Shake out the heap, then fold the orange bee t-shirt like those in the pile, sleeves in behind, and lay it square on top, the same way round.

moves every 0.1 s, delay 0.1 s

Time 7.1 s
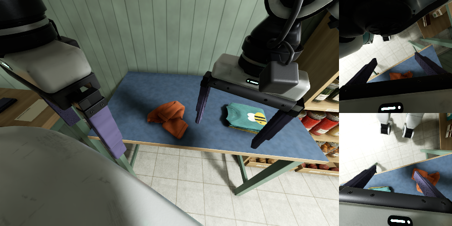C547 R533568302500600500414500552128e592502254 L461555290500600500414500552128e386491289 E531547

hold
B500500505
B500500516
B500500531
R499500500 L499500500 B500500546
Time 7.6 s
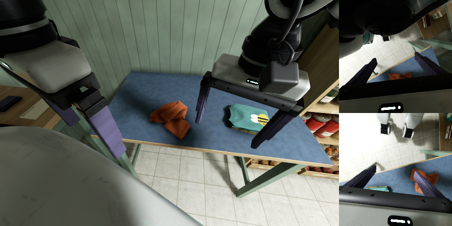C547 R533568302500600500414500552128e592502253 L461555290500600500414500552128e387491290 E531547

B500500558
R499500501 B500500565
B500500568
B500500567
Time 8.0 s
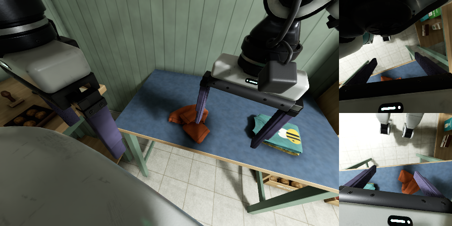C547 R533568302500600500414500552128e592502252 L461555290500600500414500552128e388492291 E531547

B500500563
B500500555
B500500543
B500500528
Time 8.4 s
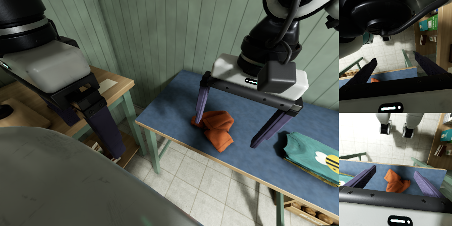C547 R533568302500600500414500552128e592502253 L461555290500600500414500552128e387492290 E531547

R501500499 B500500513
L501500500 B506500502
B519500499
B534500499
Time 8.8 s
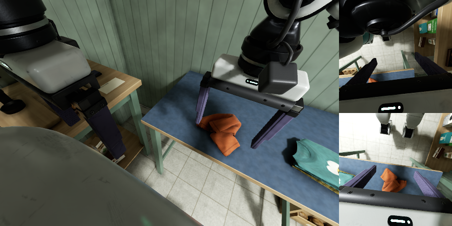C547 R533568302500600500414500552128e591502254 L461555290500600500414500552128e386492289 E531547

B546500500
B554500500
B556500500
B554500500
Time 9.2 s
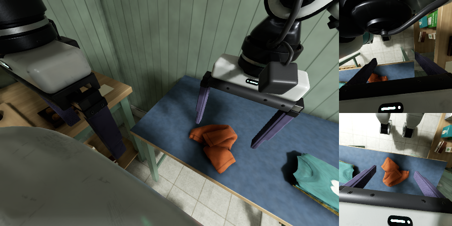C547 R533568302500600500414500552128e590502251 L461555290500600500414500552128e384491286 E531547

B547500500
B537500500
B523500500
hold
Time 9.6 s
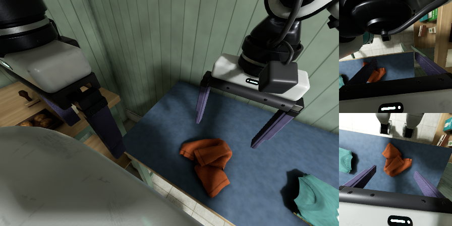C547 R533568302500600500414500552128e591502253 L461555290500600500414500552128e385491287 E531548

hold
hold
hold
hold
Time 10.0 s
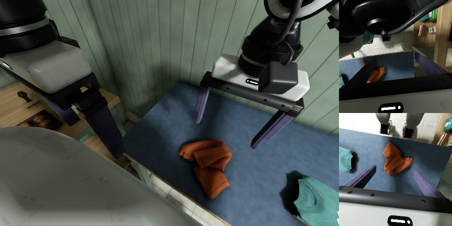C547 R533568302500600500414500552128e592502254 L461555290500600500414500552128e386491289 E531547

hold
hold
E497501
E478505
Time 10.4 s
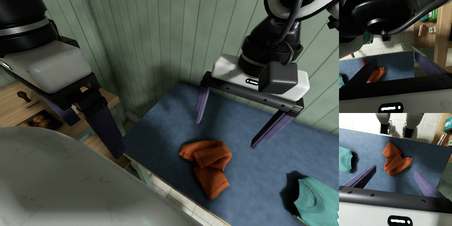C547 R533568302500600500414500552128e592502254 L461555290500600500414500552128e386491289 E531547

E448511
E417518
E400522
E404521
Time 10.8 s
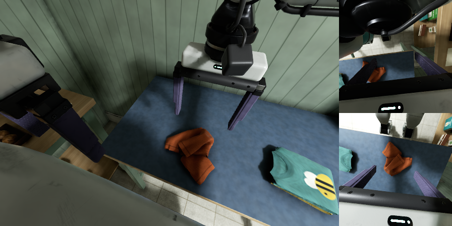C550 R516567309500600500405500530128e584501276 L449554280500600500405500530128e376491261 E518550

E428516
hold
hold
hold
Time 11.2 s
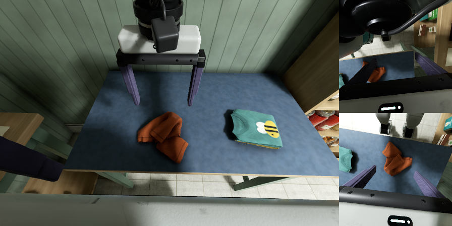C554 R494566312500600500400500501128e568500301 L438553265500600500400500501128e374490225 E501554

hold
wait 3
R501500500500501500500 L500501501500499500500
R502501499500502500497 L501502502500498500497
R504502499500504500500 L502503503500496500500
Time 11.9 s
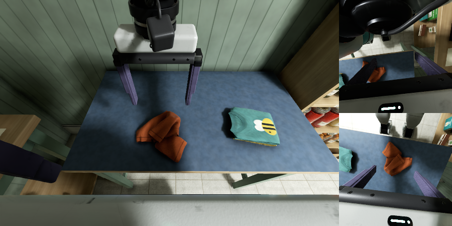C554 R493566312500600500400500500128e568500301 L438553264500600500400500499128e374490224 E500554

R506502499500505500494 L502504504500495500494
R507502498500507500500 L503506506500493500500
R508503498500509500495 L504507508500491500495
R510504498500510500500 L504508510500490500500
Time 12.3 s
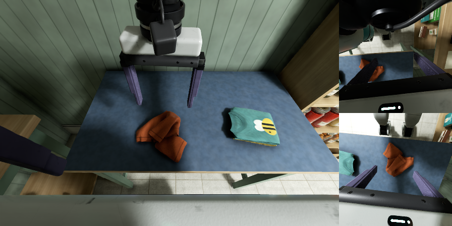C554 R496567311500600500400500508122e570500301 L439555266500600500400500491122e376487225 E500554

R512504497500511500495 L505509511500489500495
R514504497500512500500 L505511511500488500500
R514505496500513500494 L505512512501487500494
R515506496499515500500 L506513512501485500500
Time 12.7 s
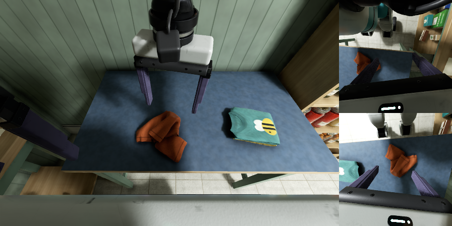C554 R501569310500600500403500525112e575500300 L441559271500600499403500474112e380481228 E500554

R516505496499516500493 L506513513501485500493e511489514
R517505496500516500500 L507514514500484499500e507493520
R517506496500516500493 L507515515500483499493e506496523
R517506496500517500500 L507515515501483500500e507496524
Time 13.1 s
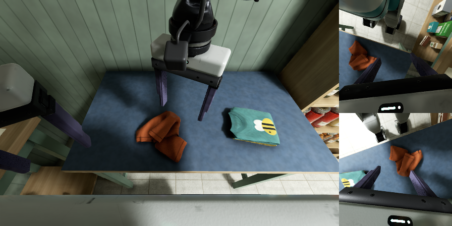C554 R508571308500600500412500547099e582500298 L443566276500600500412500452099e385476234 E500554

R518507496500518500493 L507514515501483500494e508497524
R519507496500518500500 L507515515500483500500e508498525
R519506496499517500494 L508515516500483500493e507500525
R518506496499517499500 L508515516501482500500e508502524
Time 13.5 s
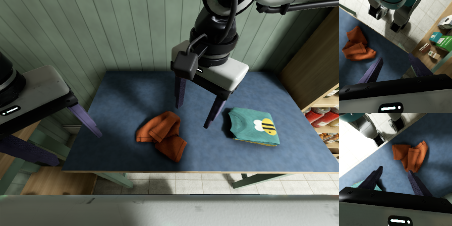C554 R516574306499600501428499569085e590500295 L446573283500600500428499431086e389475246 E500554

R518506495500518499493e514497490 L507515515501482500493e507503523
R518506495500518500500e516498489 L507515515500483499500e507504523
R517506496500517500494e516500490 L507514515500483499494e506505523
R517506496500516500500 L507514514501484500500e506506522
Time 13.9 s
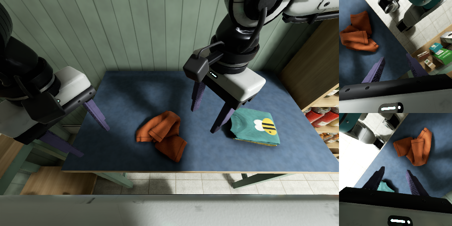C554 R524577304500600500449500586072e597499290 L450579290500600500449500414072e393476257 E500554

R516506496500515500495 L506514514501485500495e505508521
R515505496500514500500 L506512513500485500500e504509520
R515505497499514500495 L506511512500486500495e503510518
R514504497499513500500 L505511511501487500500e501511517
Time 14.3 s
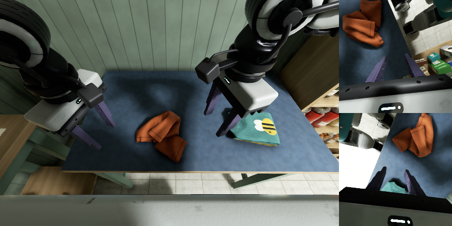C554 R531579302499600500471499596061e604500286 L452585296500600500471499404061e395479267 E500554

R512504497500512499497 L504511510500488500497e500512515
R510504497500511499500 L504509510500490499500e501510512
R509503498500509500500 L504508508501491500500e501508510
R508502498500507500500 L503506506501492500500e501506509
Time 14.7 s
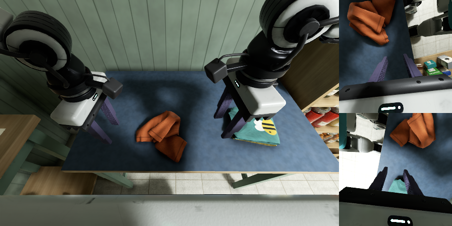C554 R536581301500600500490500599053e608501283 L455590301500600499489499401053e396484274 E500554

R507502498500506500497 L502505505500494500497e500506507
R504502500500504500500 L502503504500496500500e499507506
R502501500500502500500 L501502502500498500500e497507504
R501500500 L501501501
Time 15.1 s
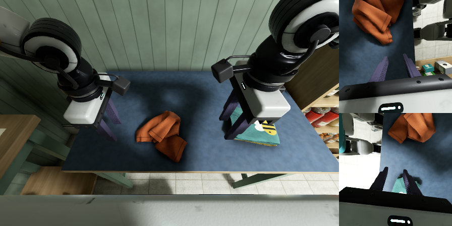C554 R539582301499600500499500600050e611502280 L456592303499600500499500400050e396487277 E500554

hold
hold
hold
L499500500
L497499501500499500500
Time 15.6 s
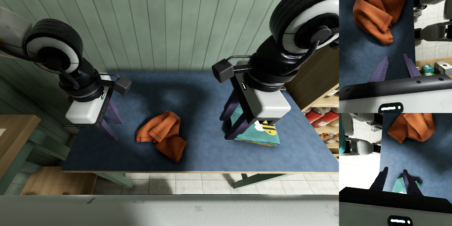C554 R540582301499600500500500600050e611502280 L456592303500600500500500400050e396488278 E500554

L494498503501498500500
L490497506502496500500
L486495507502495501500
L482494508502494501500e493495487
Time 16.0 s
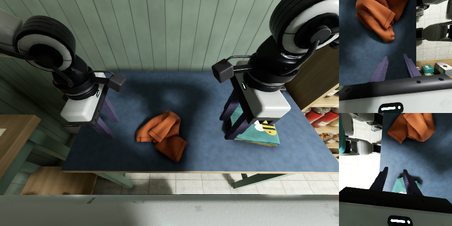C554 R540582301499600500500500600050e611502280 L453591305500600502504502400050e394488276 E500554

L479493509503492501500e491494483
L476491510504491501500e488496481
R500500500 L472491510504490500500e485498478
L470491509504488500500e484499476
